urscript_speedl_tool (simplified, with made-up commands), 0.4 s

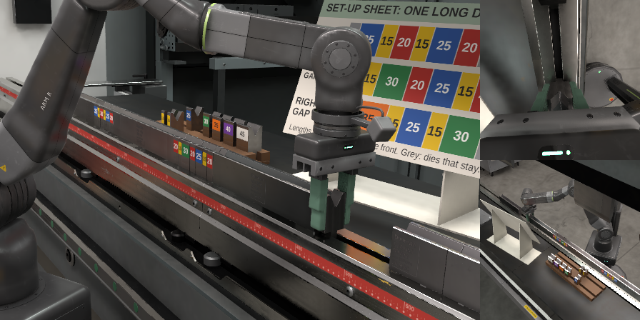R 136 291 807, 0 100 0, -82 0 -57, 36. Base. Camera 339, 1 25 97, 100 -3 0

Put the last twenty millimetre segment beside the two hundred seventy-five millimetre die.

speedl(in_tool([-0.002, -0.001, 0.013, 0.00, 0.00, 0.00]), a=5)
rq_move(128)
set_base([0.000, 0.000, 0.000])
